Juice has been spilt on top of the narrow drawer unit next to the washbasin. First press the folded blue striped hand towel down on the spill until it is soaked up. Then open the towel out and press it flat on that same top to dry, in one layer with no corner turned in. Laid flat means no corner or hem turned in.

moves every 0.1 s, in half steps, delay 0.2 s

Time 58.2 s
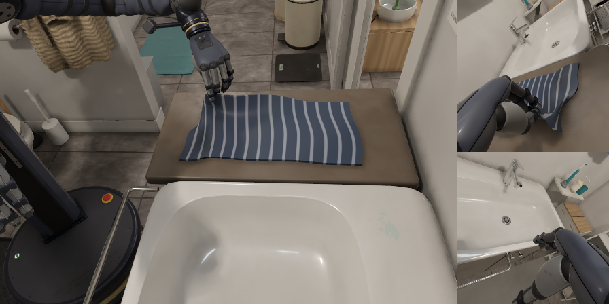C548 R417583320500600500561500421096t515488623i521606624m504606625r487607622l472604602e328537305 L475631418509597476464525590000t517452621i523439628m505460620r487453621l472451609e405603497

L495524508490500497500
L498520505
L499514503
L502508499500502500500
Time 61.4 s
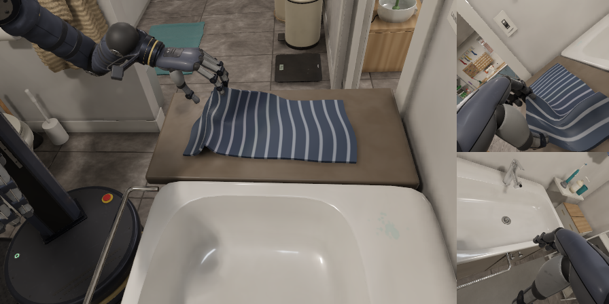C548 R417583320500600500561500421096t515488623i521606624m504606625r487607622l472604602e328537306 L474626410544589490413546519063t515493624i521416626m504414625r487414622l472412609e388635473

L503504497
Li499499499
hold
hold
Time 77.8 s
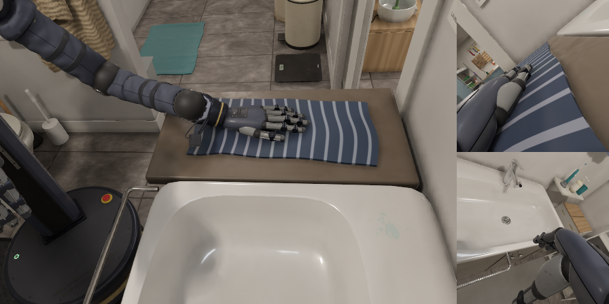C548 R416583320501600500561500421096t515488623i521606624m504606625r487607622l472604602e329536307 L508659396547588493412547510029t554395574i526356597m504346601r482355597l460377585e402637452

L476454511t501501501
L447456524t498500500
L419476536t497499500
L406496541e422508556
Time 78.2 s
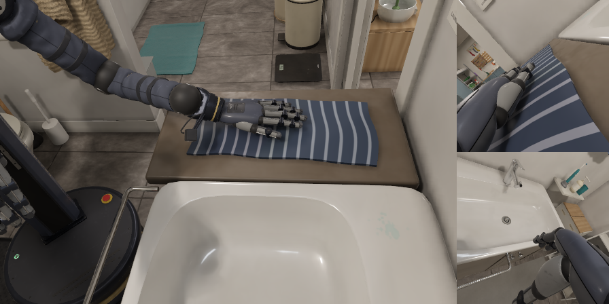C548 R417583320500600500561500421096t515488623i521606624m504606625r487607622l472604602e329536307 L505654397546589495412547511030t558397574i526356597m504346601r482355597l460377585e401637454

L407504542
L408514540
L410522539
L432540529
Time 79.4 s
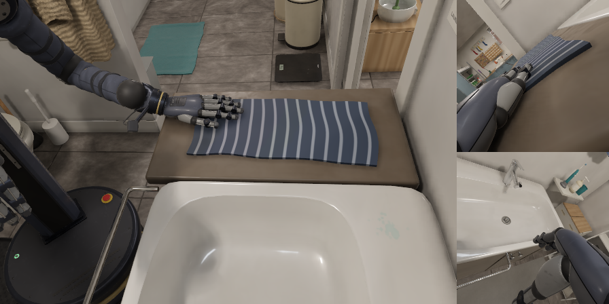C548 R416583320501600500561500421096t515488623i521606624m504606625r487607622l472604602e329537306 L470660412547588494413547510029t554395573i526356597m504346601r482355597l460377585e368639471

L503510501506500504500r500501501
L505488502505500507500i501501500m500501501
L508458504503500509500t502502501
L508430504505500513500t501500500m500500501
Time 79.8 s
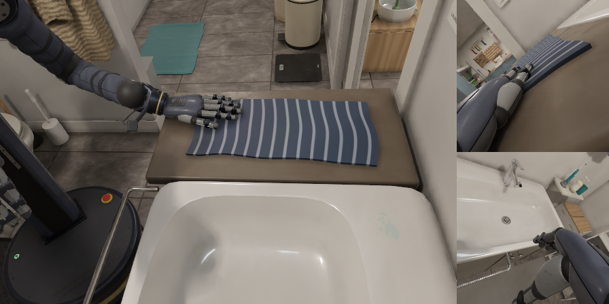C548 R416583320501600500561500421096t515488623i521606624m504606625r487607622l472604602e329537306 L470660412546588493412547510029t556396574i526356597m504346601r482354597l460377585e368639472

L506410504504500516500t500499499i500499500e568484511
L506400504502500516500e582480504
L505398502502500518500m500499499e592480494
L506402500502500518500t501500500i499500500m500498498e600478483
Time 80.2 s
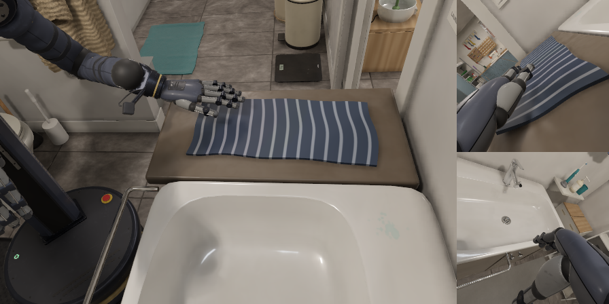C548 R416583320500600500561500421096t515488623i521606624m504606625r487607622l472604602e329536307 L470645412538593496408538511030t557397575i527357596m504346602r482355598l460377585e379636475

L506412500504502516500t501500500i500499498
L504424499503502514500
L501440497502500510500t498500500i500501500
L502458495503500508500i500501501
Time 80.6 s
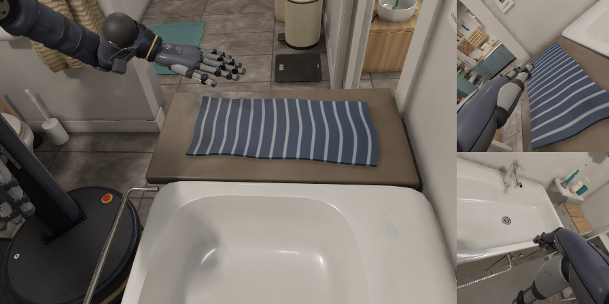C548 R417583321500600500561500421096t515488623i521606624m504606625r487607622l472604602e329536307 L471626413527596497405528512030t557396574i527356597m504346601r482355598l460377585e399631473

L501478491t499500500
L501494491
L502502495
hold
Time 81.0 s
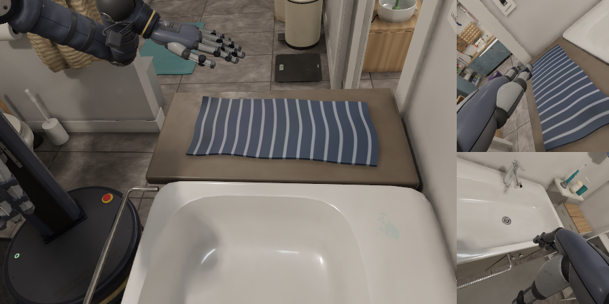C548 R417583321500600500561499421096t515488623i521606624m504606625r487607622l472604602e328537306 L471614414521598498403521513030t555396574i527357596m504346601r482355598l460377585e410626469

hold
hold
L505506502
hold
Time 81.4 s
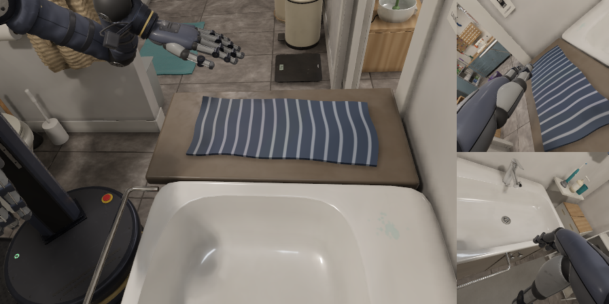C548 R416583319500600500561500421096t515488623i521606624m504606625r487607622l472604602e328537306 L470614413521598499403521513030t556396574i527357597m504346601r482355598l460377585e410626469

L503504501
hold
hold
hold
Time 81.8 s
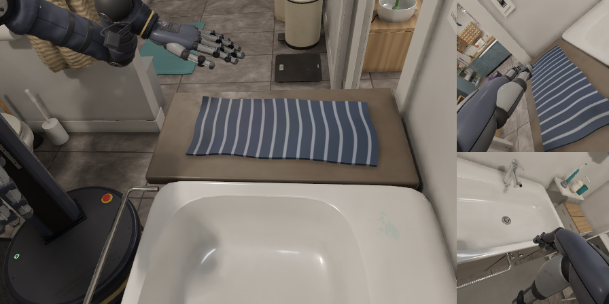C548 R417583320500600500561500421096t515488623i521606624m504606625r487607622l472604602e329537306 L470614413521598499403521513030t556396574i527357597m504346601r482355598l460377585e409626469

L496514506500502500500
L486526514500506500500
L475536520499510498500
L467542527499514496500
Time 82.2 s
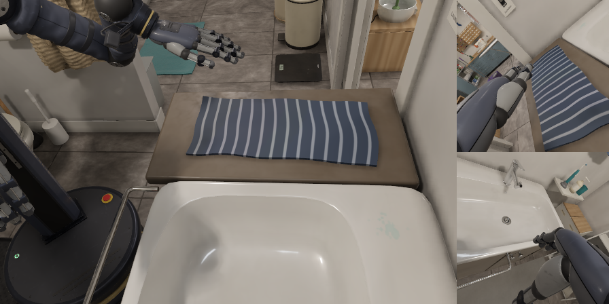C548 R417583320500600500561500421096t515488623i521606624m504606625r487607622l472604602e329537306 L470614414521598498403521513030t556396574i527357597m504346601r482355598l460377585e408627470

L461554533499518496500
L455562540499520496500
L451568546496520495500
L449570548496522495500
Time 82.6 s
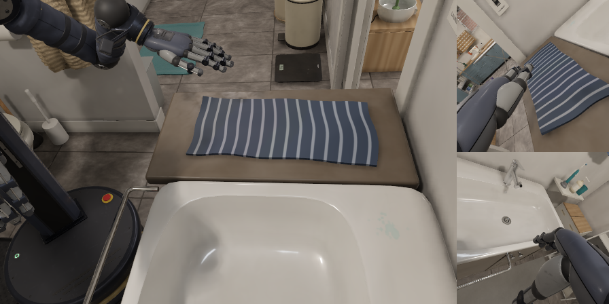C548 R417583320500600500561500421096t515488623i521606624m504606625r487607622l472604602e328537305 L463623420522597495405523523030t556396574i527357597m504346601r482355598l460377585e391632476

L451572548498522494500
L455572546498520494500
L467572533499514496500
L480570520
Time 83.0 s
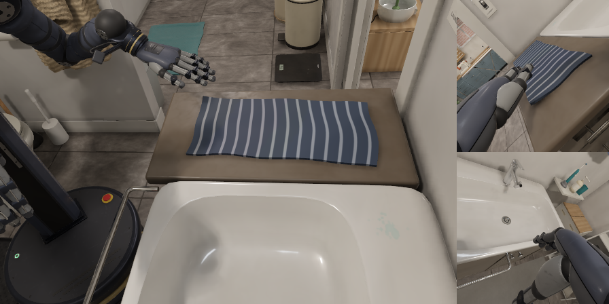C548 R417583320500600500561500421096t515488623i521606624m504606625r487607622l472604602e328537305 L453635429525596490410526536030t556396574i527357597m504346601r482355598l460377585e360630485

L492562507498502501500
L498552501
L502538499
L500526500
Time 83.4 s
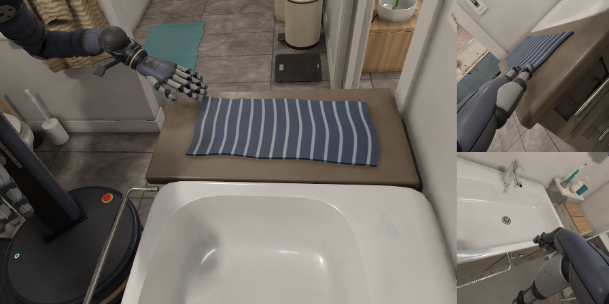C548 R417583320500600500561500421096t515488623i521606624m504606625r487607622l472604602e328537306 L446651435526596487415529543030t556396574i527357597m504346601r482355598l460377585e345624487

L498514501
L496508501
L497506503
L497504503m500501501
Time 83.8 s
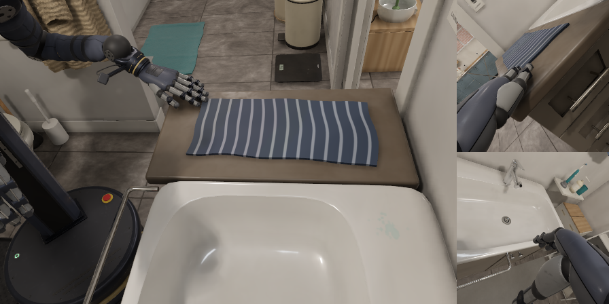C548 R417583320500600500561500421096t515488623i521606624m504606625r487607622l472604602e328537306 L446656436526595486415530543031t556396574i527357597m504344599r482355598l460377585e343625486

L497504503m500502501
Lm500502501
Lm500502501
Lm499502500
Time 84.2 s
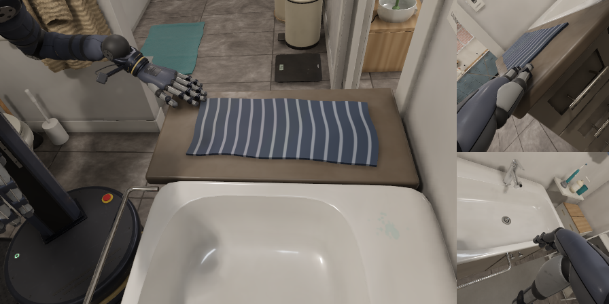C548 R417583320500600500561500421096t515488623i521606624m504606625r487607622l472604602e328537306 L445656436526595486415530543031t556396574i527357597m505344599r482355598l460377585e341623487

L504504499m499501499
L504492499m499501499
L504476499503500503500m500503502
L506458498m500502502
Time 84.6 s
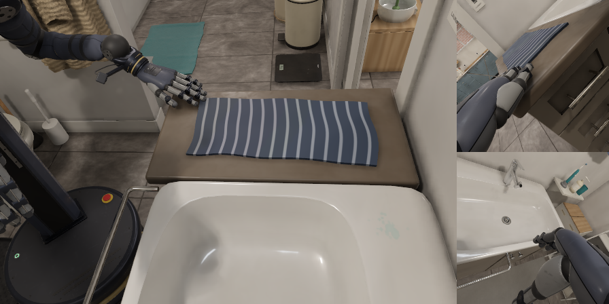C548 R417583320500600500561500421096t515488623i521606624m504606625r487607622l472604602e328537306 L445656437526596486415530543031t556396574i527357597m504344598r482355598l460377585e341623487

L509446497501500504500m500501502
L516434498502500506500m500500502
L525426497502500506500
L532424499502500506500
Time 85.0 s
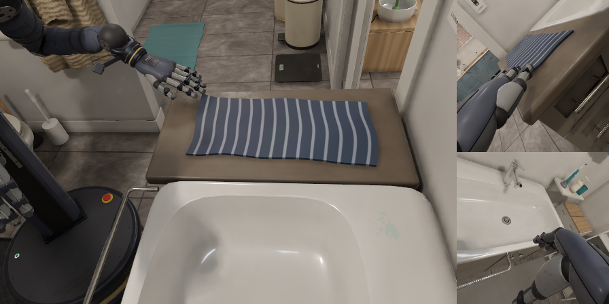C548 R417583320500600500561500421096t515488623i521606624m504606625r487607622l472604602e328537306 L446648437524596488414527543029t556396574i527357597m504347600r482355598l460377585e346623490

L536430500502500506500
L536440500504500505500
L533452498
L527464499501500502500
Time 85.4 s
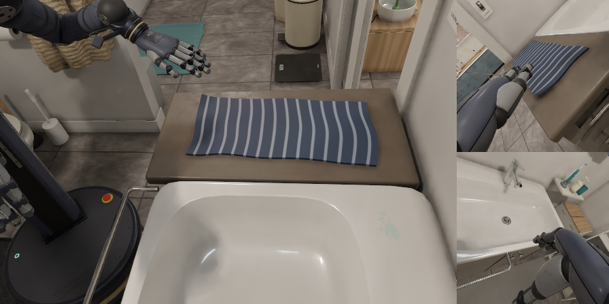C548 R417583320500600500561500421096t515488623i521606624m504606625r487607622l472604602e328537306 L451631437520597489413523544029t556396574i527357597m504347602r482355598l460377585e362619496

L521476499501500502500
L512490498
hold
hold
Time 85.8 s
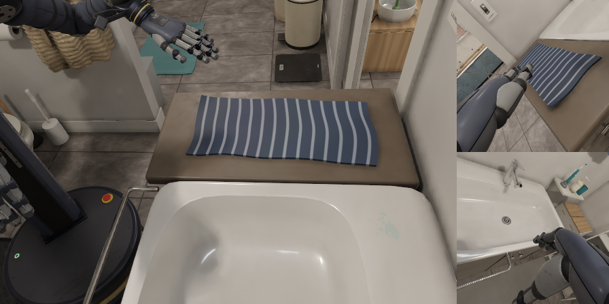C548 R417583320500600500561500421096t515488623i521606624m504606625r487607622l472604602e328537306 L456623437519598490413521544029t556396574i527357597m504347602r482355598l460377585e374615499

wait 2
L501502497
L500500494
hold
L501502496
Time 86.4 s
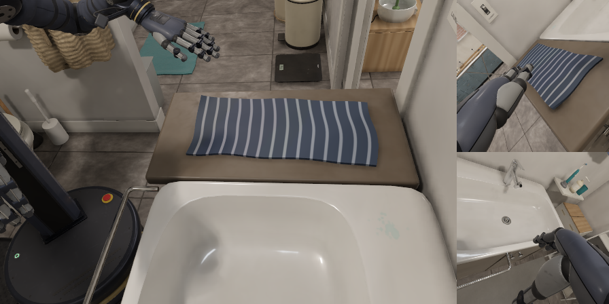C548 R417583320500600500561500421096t515488623i521606624m504606625r487607622l472604602e328537306 L457622437519598491413521544029t556396574i527357597m504347602r482355598l460377585e375615499

hold
L501504497
hold
L499516496499502498500
L495530493496502495500
L489548493494504489500
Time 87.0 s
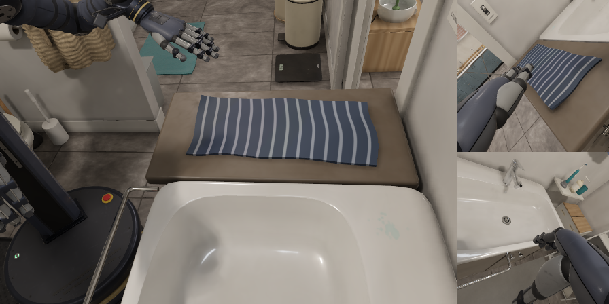C548 R417583320500600500561500421096t515488623i521606624m504606625r487607622l472604602e328537306 L457622436519598491413521544029t556396574i527357597m504347602r482355598l460377585e375615499

L486562490493506486500
L481578488489506483500
L480592486488506479500
L483594489491506480500
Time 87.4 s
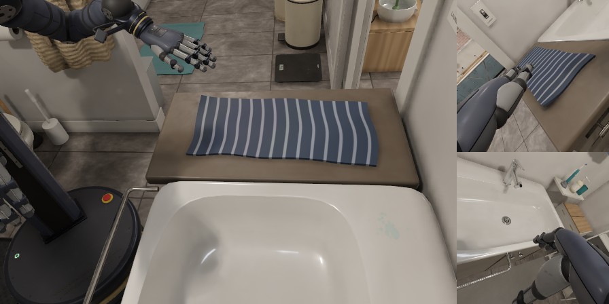C548 R417583320500600500561500421096t515488623i521606624m504606625r487607622l472604602e328537306 L455631435525596486416528546029t556396574i527357597m504347602r482355598l460377585e363620496

L486588492493504488500
L494576496495502493500
L499564498
L501546497
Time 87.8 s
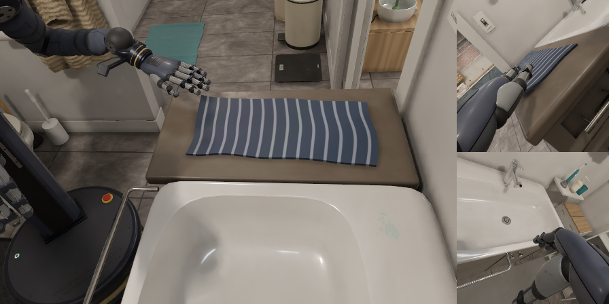C548 R417583320500600500561500421096t515488623i521606624m504606625r487607622l472604602e328537306 L451649433536591478422542547029t556396574i527357597m504347602r482355598l460377585e346623489

L501530497
L501518497
hold
hold
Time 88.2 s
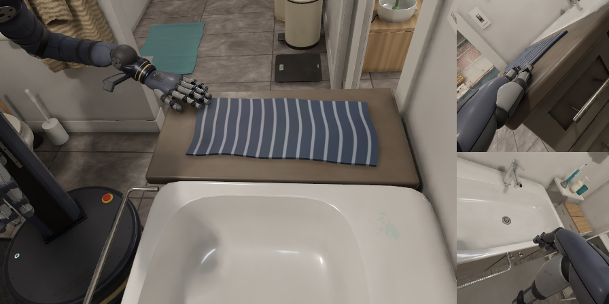C548 R417583320500600500561500421096t515488623i521606624m504606625r487607622l472604602e328537306 L451659432538590477423544547029t556396574i527356597m504347602r482355598l460377585e344624488

hold
L501510497i500501502
L501514497m501501502
L502514499
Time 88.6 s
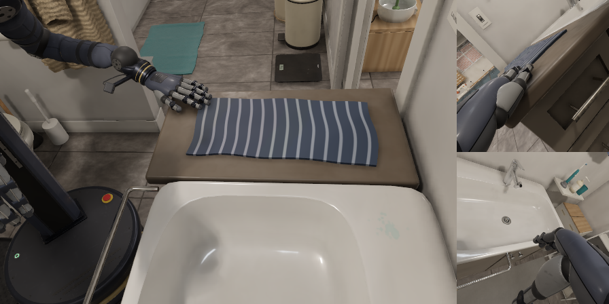C548 R417583320500600500561500421096t515488623i521606624m504606625r487607622l472604602e328537306 L451659432538590477423545546030t556396574i527356596m504346601r482355597l460377585e344624488

L502514499i500502502m501503503
L502516499i500502502m501502502
L502516499m501503503r500503503
L502516499t499500500i500505505m501505505r501504504
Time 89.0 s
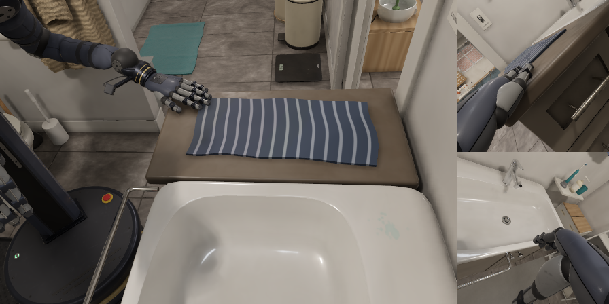C548 R416583320500600500561500421096t515488623i521606624m504606625r487607622l472604602e328537306 L451660432539589477424546546032t556396574i527354594m504344599r482353595l460377585e344623488

L502518499m501505506r501504505
L500518500t500500501i500506506m501506506r501504506
Lt500500501i500506507m501506507r501505506
L500520500
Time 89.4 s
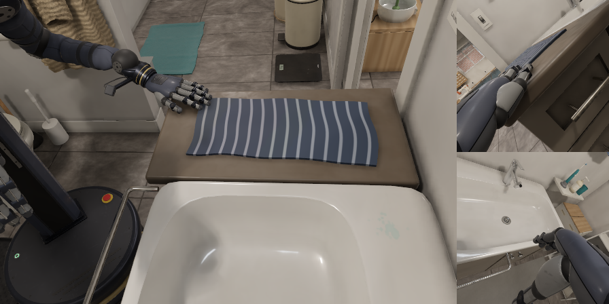C548 R416583320500600500561500421096t515488623i521606624m504606625r487607622l472604602e328537306 L451661432540588476424547546031t555396574i527354594m504345599r482353595l460377585e344624488

Lt500500501i500506507m501506507
L501522502i500507507m501506507r501506506
Li500507508m501507508
Lm502507508r501506507
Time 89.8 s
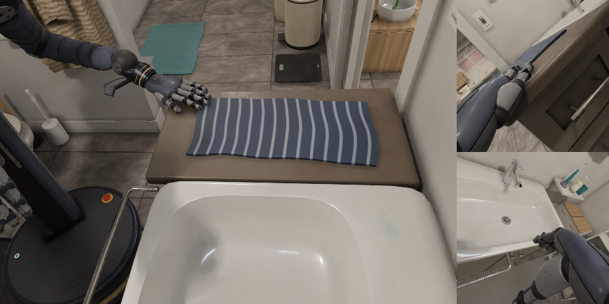C548 R416583320500600500561500421096t515488623i521606624m504606625r487607622l472604602e328537306 L451661432541588476424547545031t556396575i527355595m504345600r482354596l460377585e343623488

Li500507508
L501524502i500507508
Lt500500499i500508508m502507508
Li500508509r501506507
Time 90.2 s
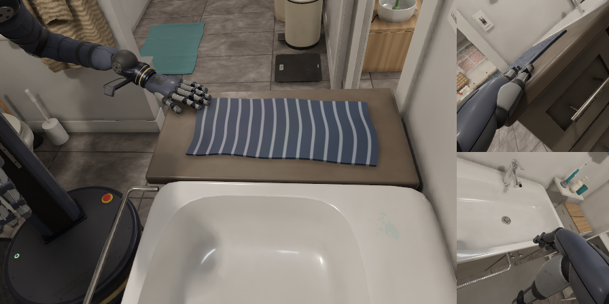C548 R416583320501600500561500421096t515488623i521606624m504606625r487607622l472604602e328537306 L451660432541588476425548545030t556396575i527355595m504346601r482354597l460377585e344623488

Lm502508508
Lt500499500
Lt502500500r501507507
Lt500500501i500508509
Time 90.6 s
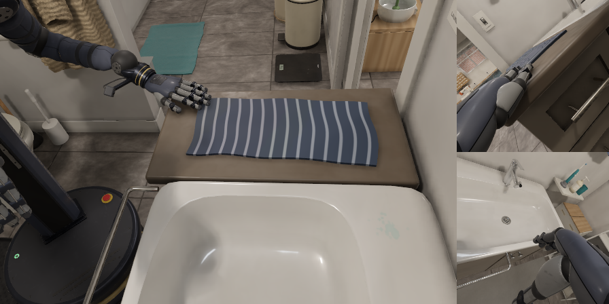C548 R416583320501600500561500421096t515488623i521606624m504606625r487607622l472604602e329537306 L451660432542588476425548545030t555396574i527356596m504346601r482355597l460377585e344623488

L501524502i500509509r501507506
Lt499500500
L501514502507502512500i501509508
L501498502508502516500
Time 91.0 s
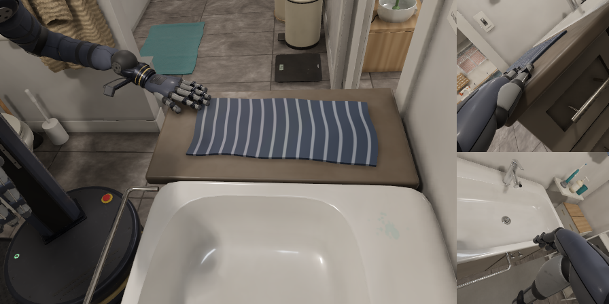C548 R416583320501600500561500421096t515488623i521606624m504606625r487607622l472604602e329537306 L451660432542587476425548545029t556396575i526356597m504347602r483356598l460377585e344622489

L503474503509500518500
L506454504509500518500i501506506m502505505
L510430509510500516500i500503503m501502502
L513410512510502516500i499496497m499496496r499497498
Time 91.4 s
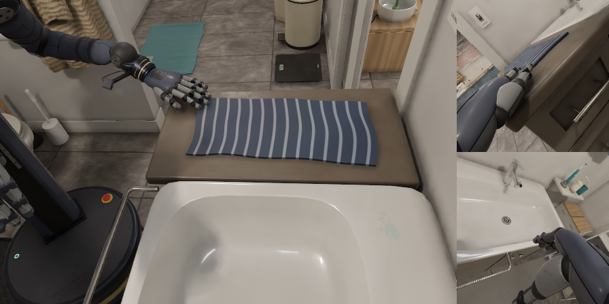C548 R417583320500600500561500421096t515488623i521606624m504606625r487607622l472604602e329537306 L451656433535591478422541547023t556396574i527363603m506352608r483361602l460377585e345623489

L516406515510502516500i499493494m498494494r499496496
L519408517510500516500i500493493r499495496
L519420517509500514500m499497497r500496496e560472529
L517434517507500512500i500499498r500498498e549488512
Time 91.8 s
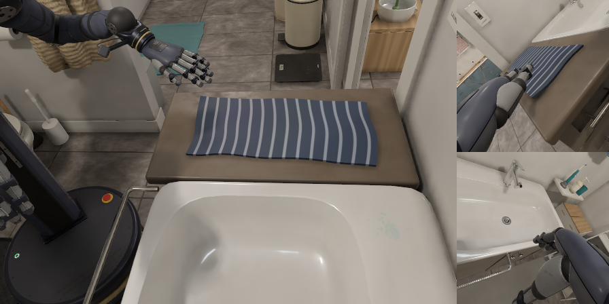C548 R417583321500600500561500421096t515488623i521606624m504606625r487607622l472604602e328537306 L453637437525596484418529550027t556396574i527359600m505349604r483358600l460377585e356619496

L514450516503500509500e535486509
L511464513503500508500e524480513
L507480506
L504494501503500501500
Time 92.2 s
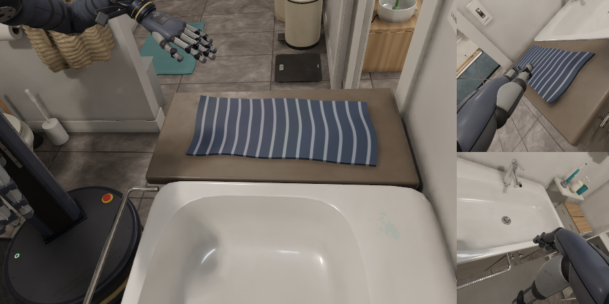C548 R417583320500600500561500421096t515488623i521606624m504606625r487607622l472604602e328537305 L455623441517598488416521551029t556396574i527357597m504347602r482355598l460377585e369615500

hold
hold
L501504497
hold
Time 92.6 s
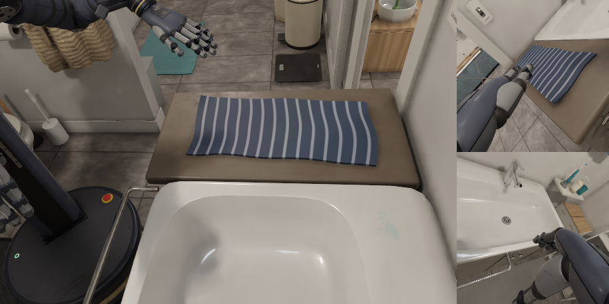C548 R417583320500600500561500421096t515488623i521606624m504606625r487607622l472604602e328537306 L456621442516598490416519551029t556396574i527357597m504347602r482355598l460377585e372613501

hold
hold
hold
hold
hold
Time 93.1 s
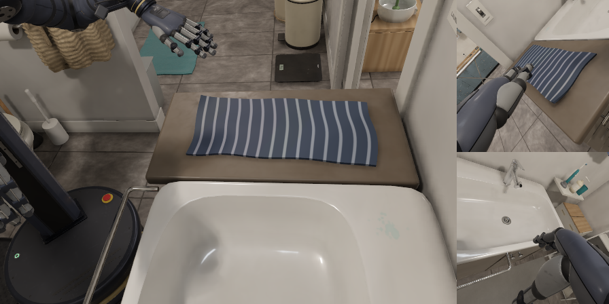C548 R417583320500600500561500421096t515488623i521606624m504606625r487607622l472604602e328537306 L456621442516598490416519551029t556396574i527357597m504347602r482355598l460377585e372613501

hold
hold
hold
hold
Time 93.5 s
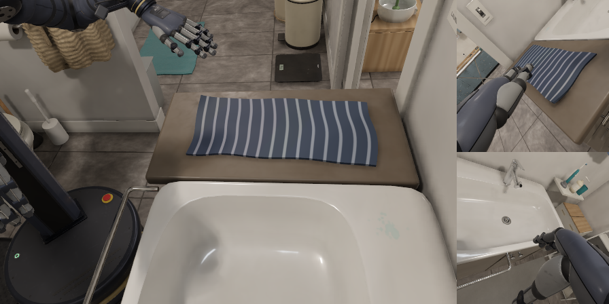C548 R417583320500600500561500421096t515488623i521606624m504606625r487607622l472604602e328537306 L456621442516598490416519551029t556396574i527357597m504347602r482355598l460377585e372613501

done
